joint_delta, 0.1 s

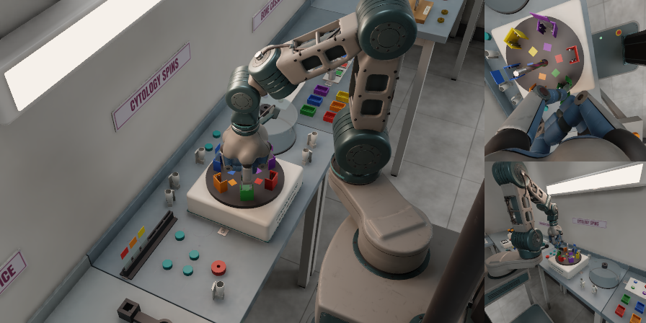R joints 42 -65 -9 138 6 51 -101, 414 -41 168, 2 -7 -100, -49 87 -7, 0, tips 0 -8 157, -23 0 96, 0 8 156, 16 0 128. Torso joints 587. Base. Camera 25 736 1055, 33 -64 -69, -89 -45 -1

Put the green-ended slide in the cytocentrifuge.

R528466528495496475511500t500504499i499500501m500493496r503500497 B500500500
